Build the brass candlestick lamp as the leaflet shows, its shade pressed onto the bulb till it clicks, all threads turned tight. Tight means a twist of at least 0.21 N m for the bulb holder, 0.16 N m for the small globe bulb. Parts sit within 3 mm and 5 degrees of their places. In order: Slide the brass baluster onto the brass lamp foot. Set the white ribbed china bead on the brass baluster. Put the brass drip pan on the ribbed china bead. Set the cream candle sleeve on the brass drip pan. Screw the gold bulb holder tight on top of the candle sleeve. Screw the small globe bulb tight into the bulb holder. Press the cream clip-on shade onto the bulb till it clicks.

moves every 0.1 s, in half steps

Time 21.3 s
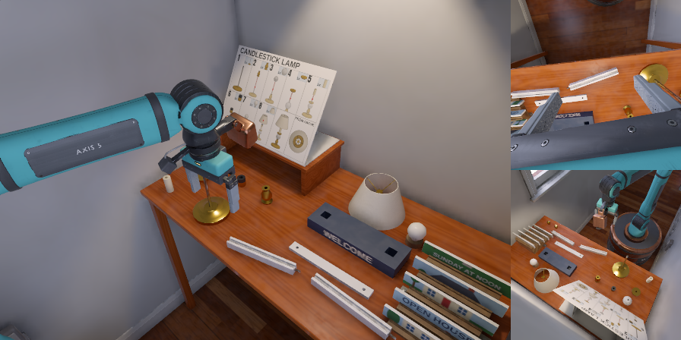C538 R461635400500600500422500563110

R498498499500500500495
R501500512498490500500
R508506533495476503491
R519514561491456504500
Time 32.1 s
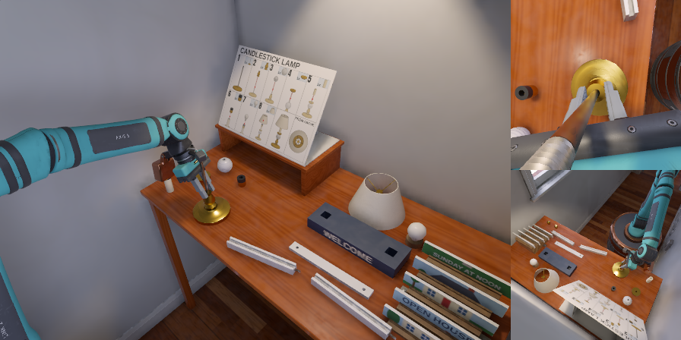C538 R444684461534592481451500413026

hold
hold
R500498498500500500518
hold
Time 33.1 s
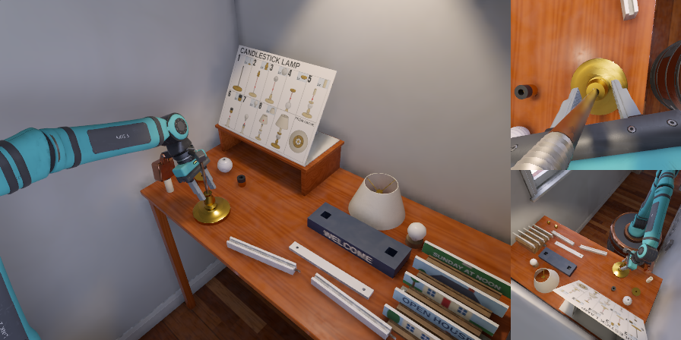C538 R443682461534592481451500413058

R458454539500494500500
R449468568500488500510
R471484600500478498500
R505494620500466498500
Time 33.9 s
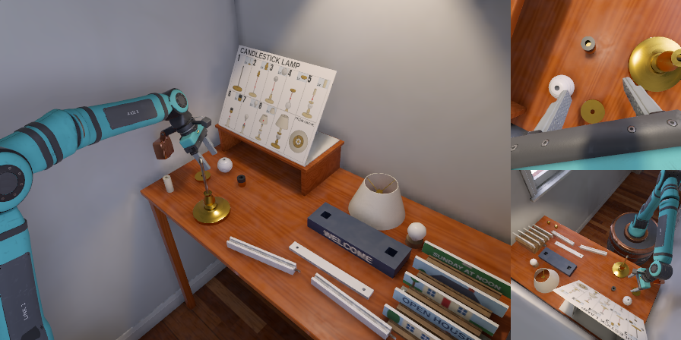C538 R444678496540591492483499402079

R546512608501462498500
R540520595501466498500
R529530567501476498500
R518536539501486498500
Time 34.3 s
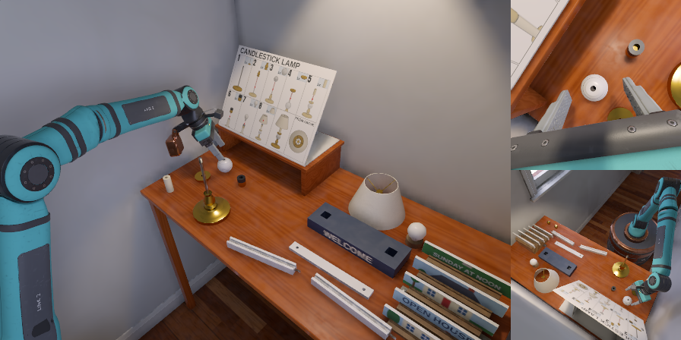C538 R451682515542591501505499400079

R508526515502494500500
R503510503
hold
hold
R501516498
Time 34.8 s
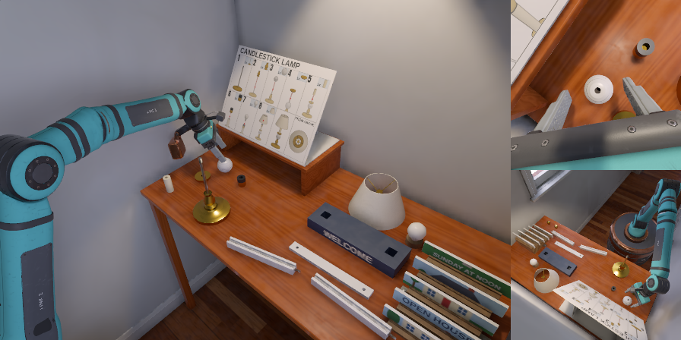C538 R452685516542591503507500400079

R501534498
R501554498
R501558498
R501554498
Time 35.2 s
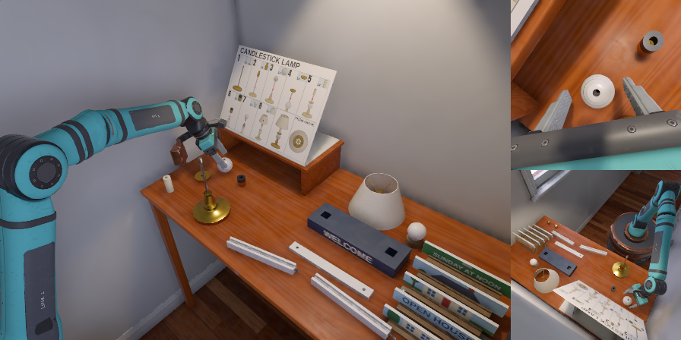C538 R452693516542591502506500400079

R500544498
R500526498
hold
hold
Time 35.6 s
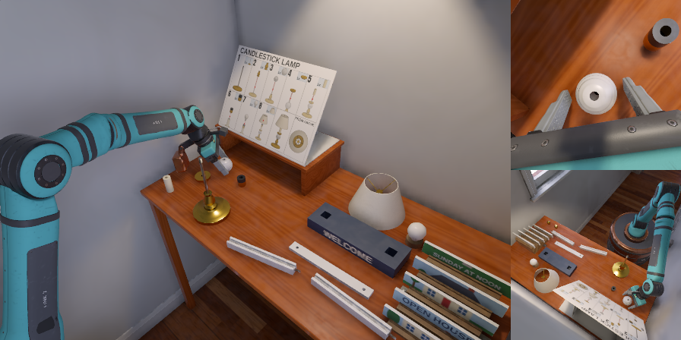C538 R452700516542591503507500400079

R500496498500500500460
R500496498500500500460
R500498498500500500460
R501498498500500500460
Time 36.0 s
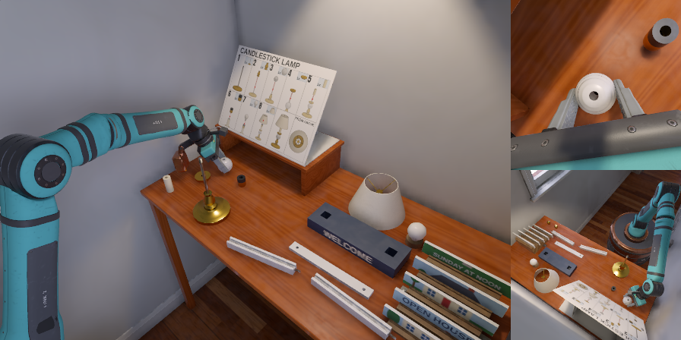C538 R452700516542591502507500400053

R501498498500500500490
R501498498500500500490
R500498498502500500490
hold
hold
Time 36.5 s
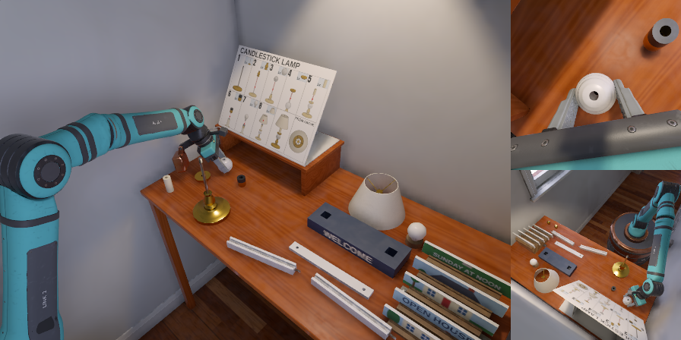C538 R452700516543590503507500400053

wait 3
R501474498
R501446496
R500406492
R497382486500500500500
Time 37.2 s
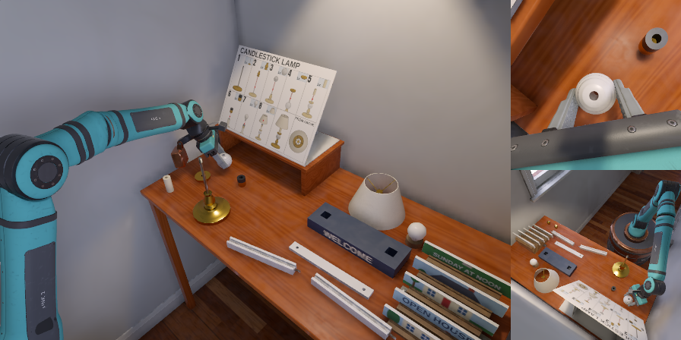C538 R452692516542591503507500400053

R497368478
R497364470
R495364456
R494370442
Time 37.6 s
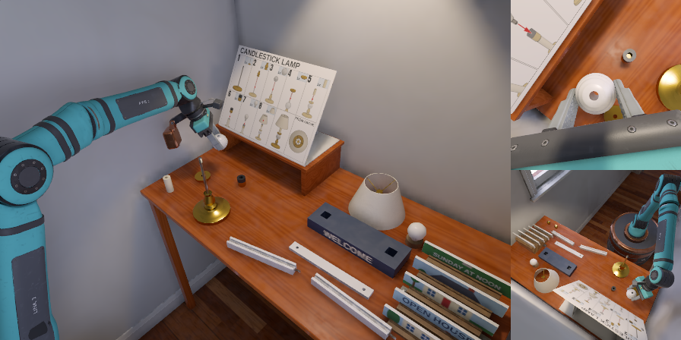C538 R452668511542591503507500400053

R490378426
R488388412
R485402401
R485414390
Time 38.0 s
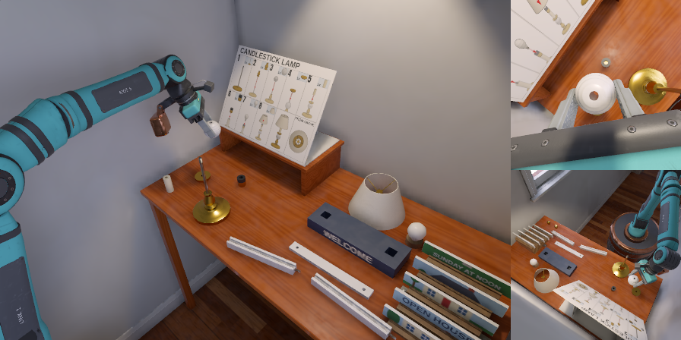C538 R450650499542591503507500400053

R485428384500498500500
R485438382
R484454387
R484468395
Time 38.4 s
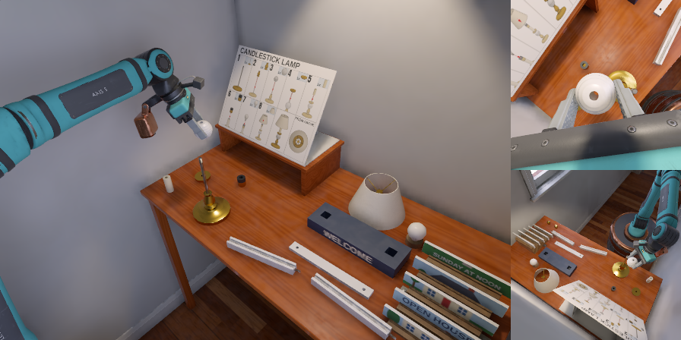C538 R446636476542591504508501400053

R486494411
R490516428
R495536454
R496540476
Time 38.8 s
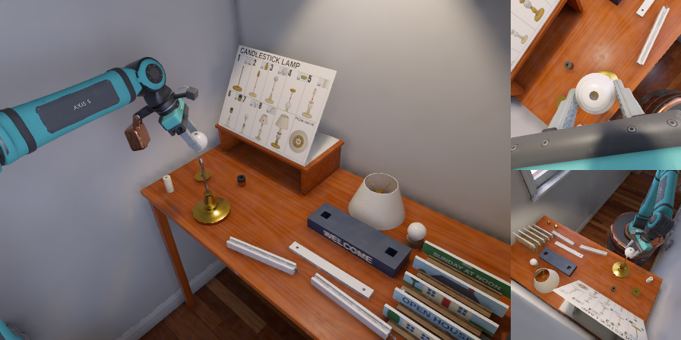C538 R444638462542591504508500400053

R496528493
R497512497
hold
hold
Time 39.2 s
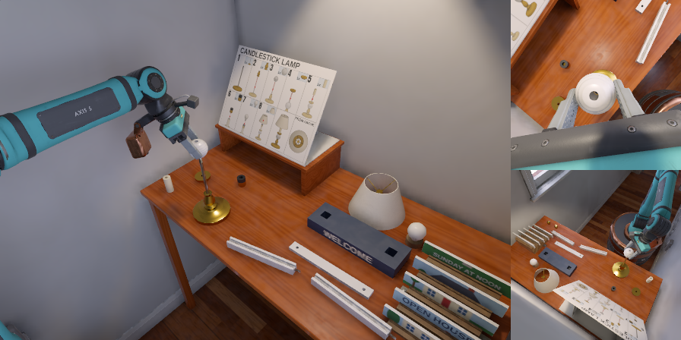C538 R444642461542591503508500400053

hold
R500500500
R500504500
R500508498
R498510499
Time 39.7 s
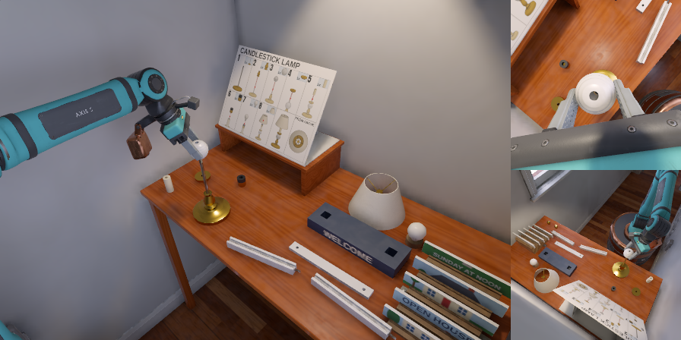C538 R444644461542591503508500400053

R498510499
R498510499
R500508498
hold
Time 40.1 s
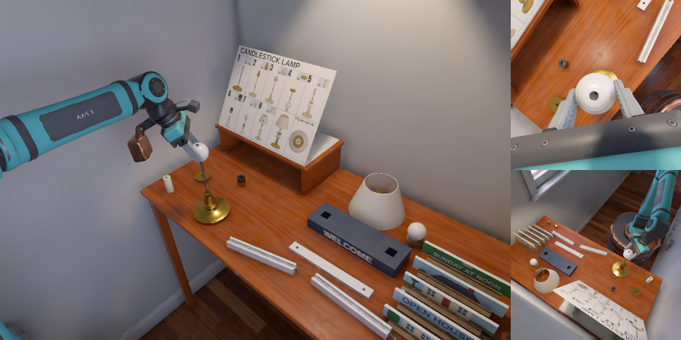C538 R444646462542591503508500400053

R500500498
hold
hold
R498522499
R498550499
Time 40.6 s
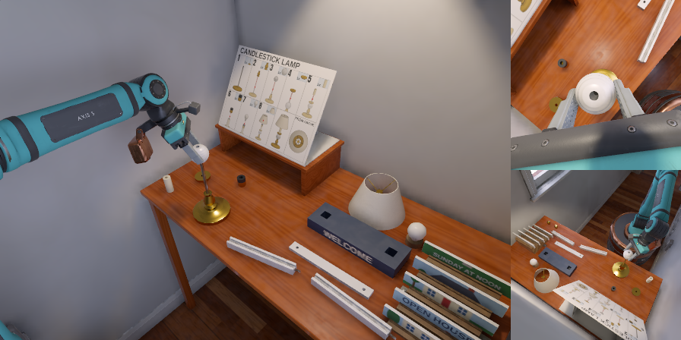C538 R444649461542591503508500400053

R500584498
R500602498
R500610498
R498606499
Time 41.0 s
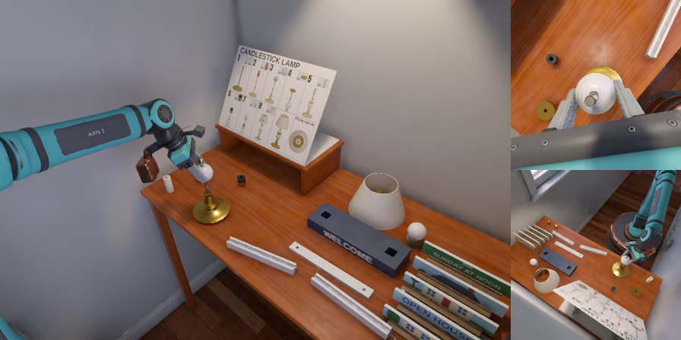C538 R444667462543590503508500400053

R498588499
R498564499
R499534496
hold
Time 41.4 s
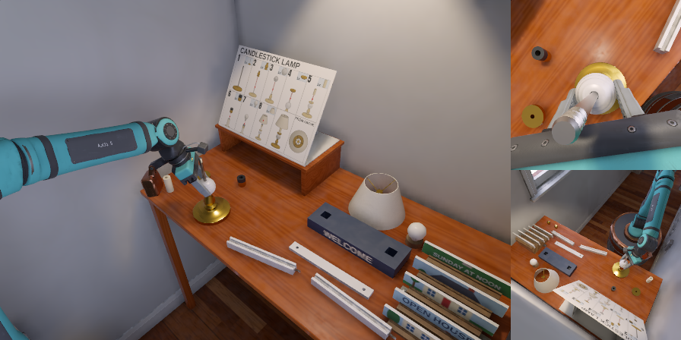C538 R444679462542591503508500400053

hold
hold
R500498498500500500518
hold
hold
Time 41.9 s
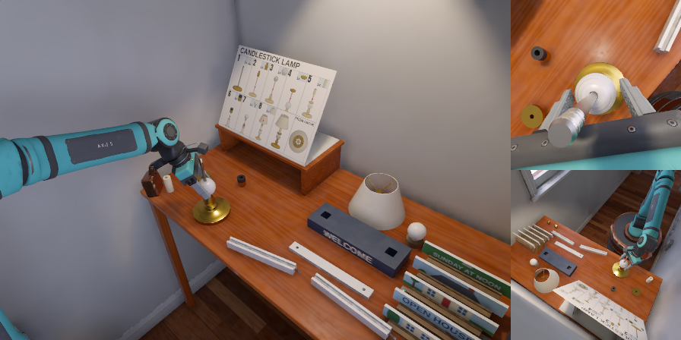C538 R444679461542591503508500400071

hold
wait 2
R494474500
R487450499500500500505
R467420498499500504500
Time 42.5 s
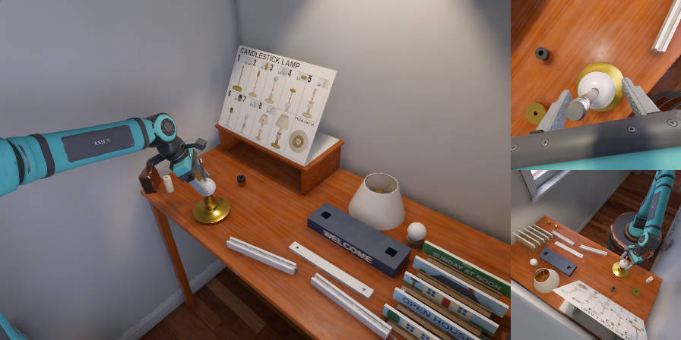C538 R443673462542591503508500400076

R446418499499498511504
R420462510498498523500
R409518525496496534500
R424558560497496536500
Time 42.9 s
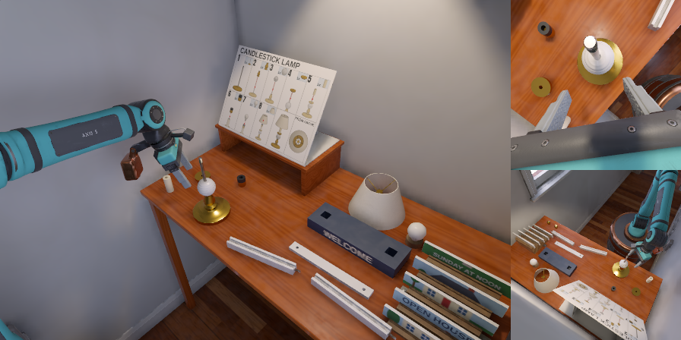C538 R429669464528596502510500400080

R455566592496496534500
R488562614497496530500
R506554622496498526503
R518546619499498521500
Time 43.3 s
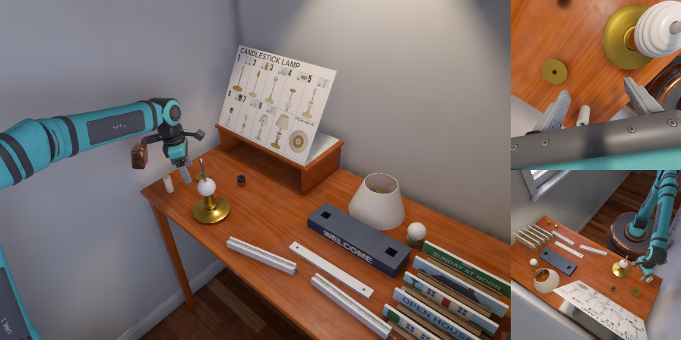C538 R427679485511599500511499401083

R520544613498498517500
R519546598500498515500
R515548585499498513500
R512550557500498508500
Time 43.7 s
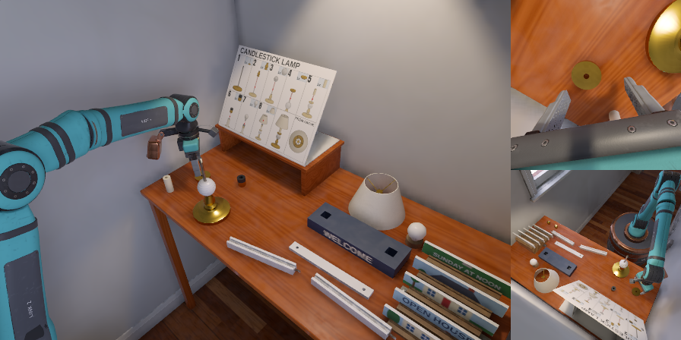C538 R430688503502600499513499401083

R506546532501500506500
R502530510
R500512502
hold
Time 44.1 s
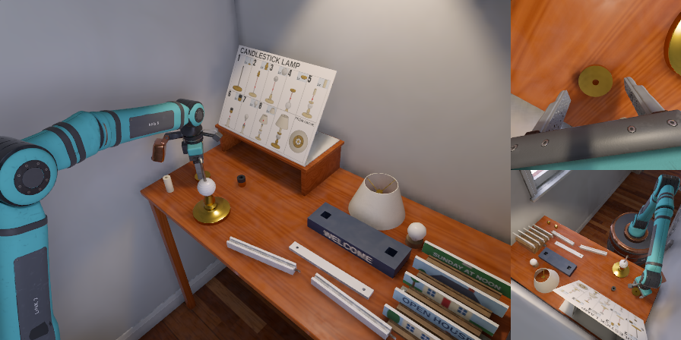C538 R431694505500600500513500401083

hold
R501514498
R501530498
R501542498
R501538498
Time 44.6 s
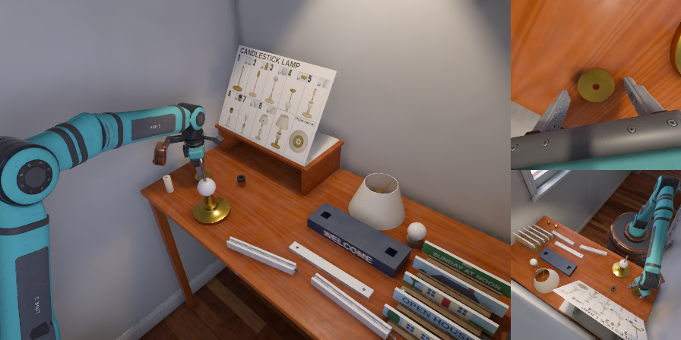C538 R431698505500600500513500401083

R501524498
hold
hold
R500496498500498500460
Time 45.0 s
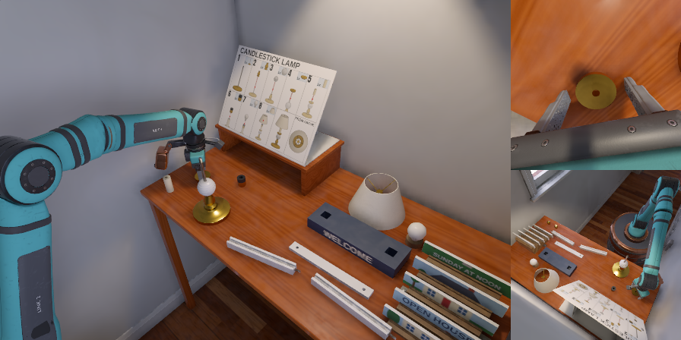C538 R431702505500600500513500401083

R500498498500498500460
R500498498500500500460
R500498498500500500460
R500498498500500500490
R500498498500500500490
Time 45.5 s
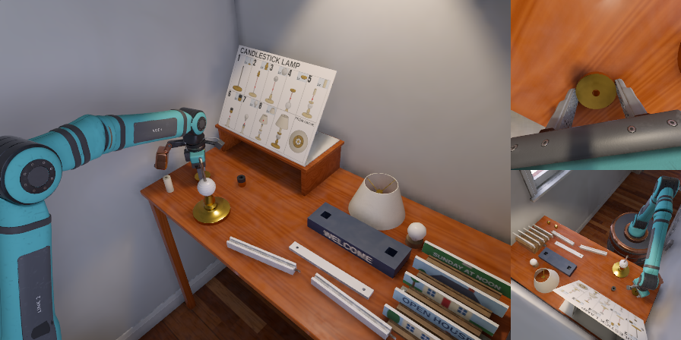C538 R431702505500600500513500401057

R500498498500500500490
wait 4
R500472498
R500442498
R499402496
R500380494
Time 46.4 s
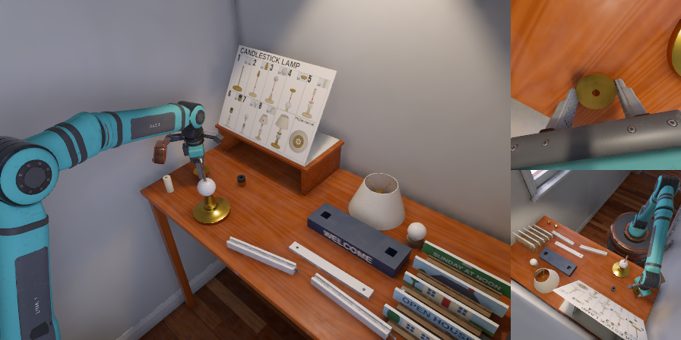C538 R431693505500600500513500401057

R503362489
R504356484
R506356476
R509356469500498500500
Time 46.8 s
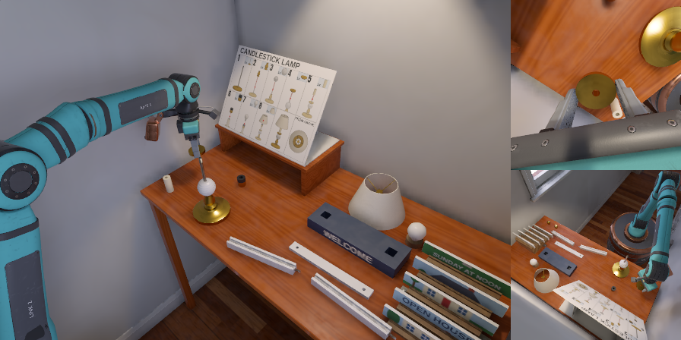C538 R432668503500600500513500401057

R513362453500496500500
R517372438500496500500
R524392414500496500500
R529418394500494498500
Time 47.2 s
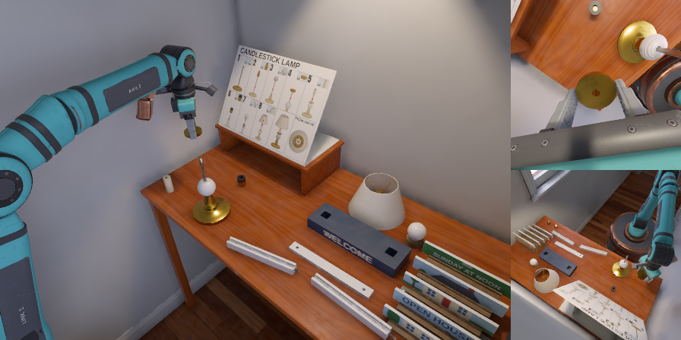C538 R435645493500600500516500401057

R534450380500492498500
R535474376500492500500
R533496385500494500500
R528510398498496500500
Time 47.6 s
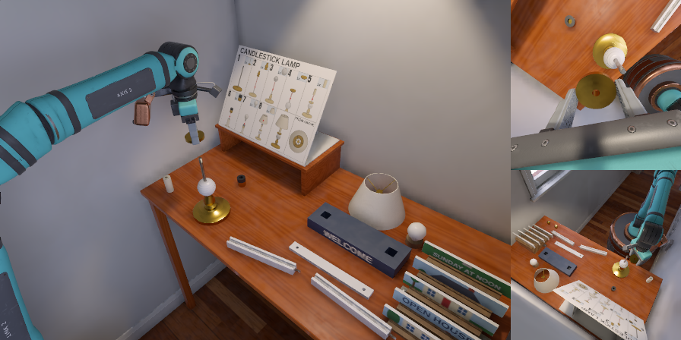C538 R441639471500600501520501402057

R519526429498496499500
R512534458
R506528482
hold
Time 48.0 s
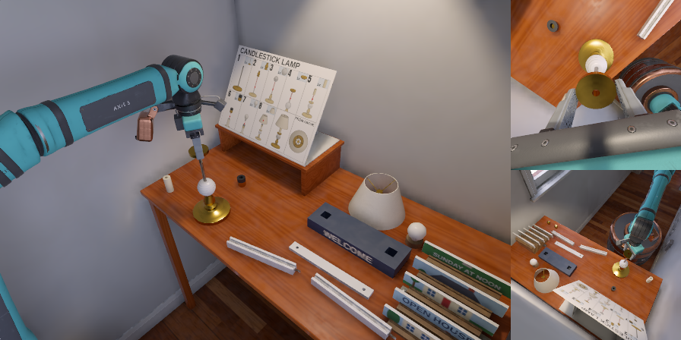C538 R443644462500600500522500402057

hold
hold
R498498499
R498502499
R496508499
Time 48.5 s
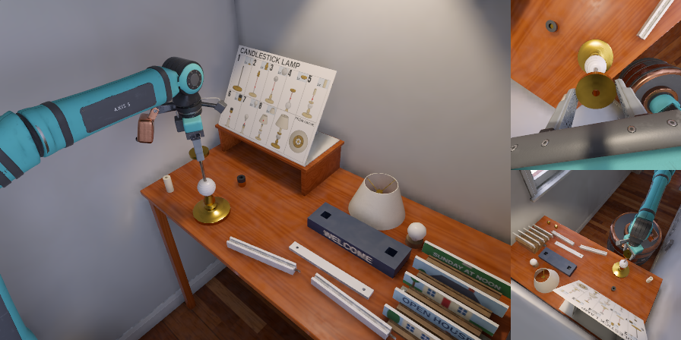C538 R443645461500600500522500402057

R496510499
R498510499
R500510498
R500510498
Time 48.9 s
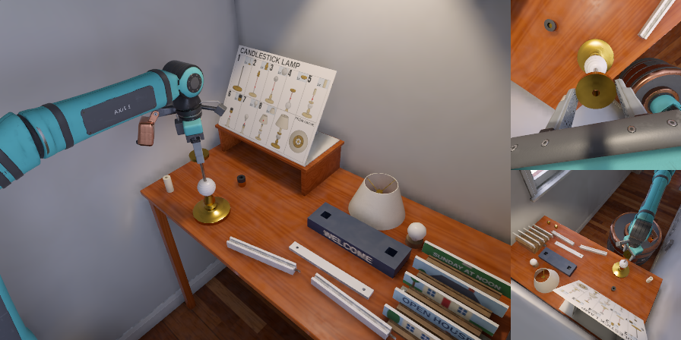C538 R443647461500600500522500402057

hold
hold
hold
R498522499
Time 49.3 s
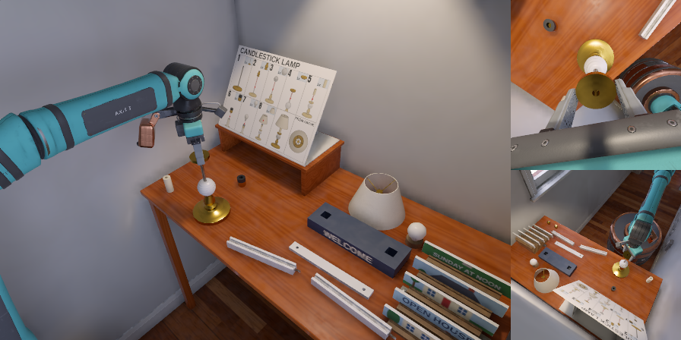C538 R443648461500600500522500402057

R500548498
R500576500
R500586498
R498578499
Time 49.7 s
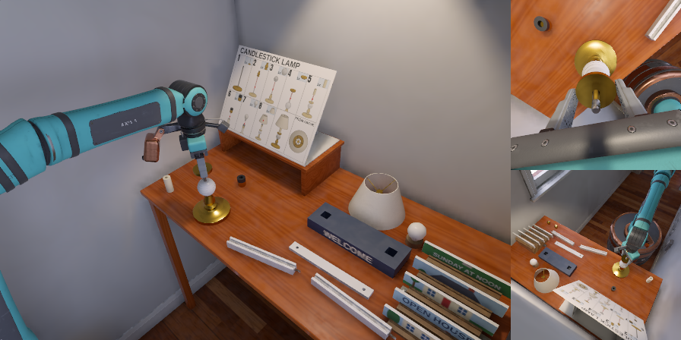C538 R443662461500600500522500402057

R498560499
R498532499
hold
hold
R500498498
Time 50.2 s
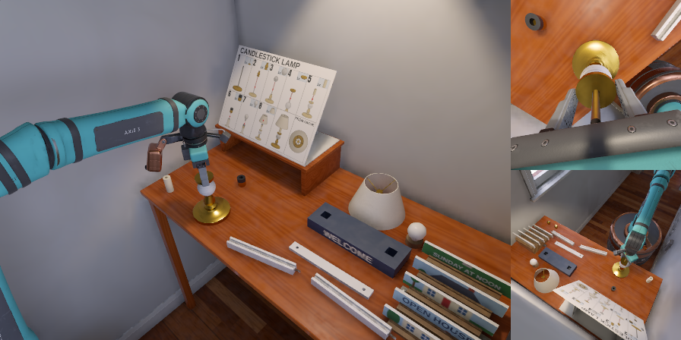C538 R443668461500600500522500402057

hold
R500498498500500500518
hold
hold
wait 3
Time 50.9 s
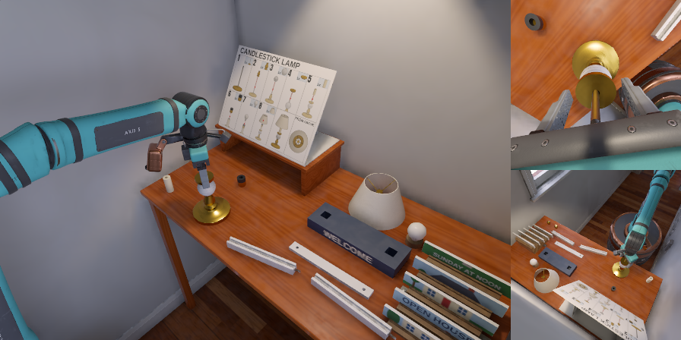C538 R443668461500600500522500402075

R500474498
R500446498500500500495
R498408499
R494386501500500500492
